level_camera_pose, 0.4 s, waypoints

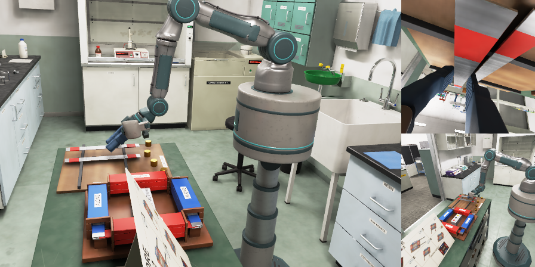R -321 558 1290, -71 67 -23, 30 0 -95, 29. Base. Camera 1492, 2 35 94, 100 -6 0
R420640572429567477530500405029 B500500500

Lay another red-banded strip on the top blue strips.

R453633557429567478529500404000
